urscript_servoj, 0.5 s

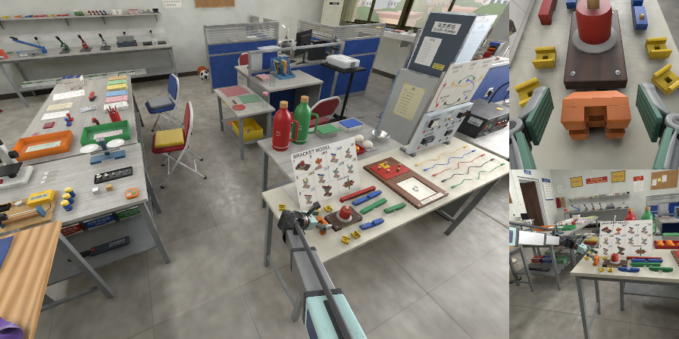R joints -30 70 149 95 -70 -64 -80, 782 197 76, 69 -57 -44, -64 -77 0, 78. Torso joints 704. Base. Camera 33 206 926, 71 32 -63, 42 -91 0
servoj([-0.5179, 1.2256, 0.149, 0.095, -1.2206, -1.1088, -1.3903])
rq_move(49)
set_torso([0.704])
set_base([0.000, 0.000, 0.0000])

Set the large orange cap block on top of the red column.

servoj([-0.5178, 1.2076, 0.151, 0.097, -1.2300, -1.1049, -1.3718])
set_base([0.000, 0.000, 0.0002])
